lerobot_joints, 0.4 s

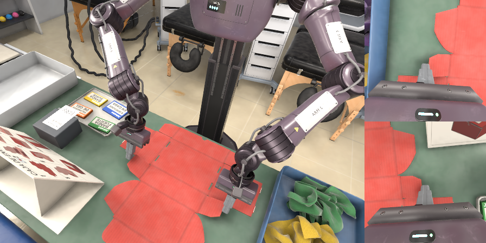R joints 54 35 -79 82 -55 -41 126, 548 -160 817, 34 -5 -94, -11 -99 1, 0. L joints 49 39 -69 75 -51 -33 99, 586 217 817, 34 -2 -94, -10 -99 -1, 0. Torso joints 809. Base. Camera 927 169 1508, -65 -24 -72, -40 91 6
{"right_j1.pos": 53.5, "right_j2.pos": 34.9, "right_j3.pos": -79.3, "right_j4.pos": 81.6, "right_j5.pos": -55.4, "right_j6.pos": -40.9, "right_j7.pos": 125.6, "right_grip.pos": 0, "left_j1.pos": 49.3, "left_j2.pos": 39.0, "left_j3.pos": -69.2, "left_j4.pos": 74.7, "left_j5.pos": -51.4, "left_j6.pos": -33.3, "left_j7.pos": 98.6, "left_grip.pos": 0, "t1.pos": 809.4, "forward.pos": 0.0, "left.pos": 0.0, "turn_left.pos": 0.0}

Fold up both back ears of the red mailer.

{"right_j1.pos": 54.3, "right_j2.pos": 36.4, "right_j3.pos": -77.8, "right_j4.pos": 84.4, "right_j5.pos": -56.4, "right_j6.pos": -38.5, "right_j7.pos": 127.4, "right_grip.pos": 0, "left_j1.pos": 49.4, "left_j2.pos": 39.8, "left_j3.pos": -66.5, "left_j4.pos": 76.8, "left_j5.pos": -54.3, "left_j6.pos": -31.1, "left_j7.pos": 100.5, "left_grip.pos": 0, "t1.pos": 810.4, "forward.pos": 0.2, "left.pos": 0.0, "turn_left.pos": 0.0}
